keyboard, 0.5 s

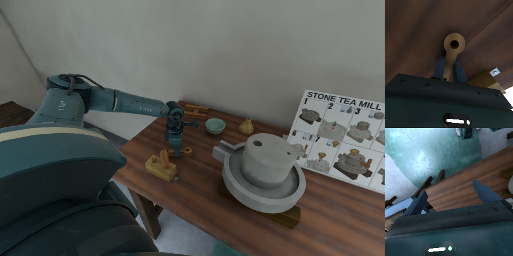R 461 231 -103, 0 100 0, -74 0 68, 110. L -66 525 501, 1 100 0, 6 0 -100, 20. Base. Head 42 38. Camera 540, 0 62 79, 100 0 0

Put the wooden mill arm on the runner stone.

L> d3 r35 s1 x11
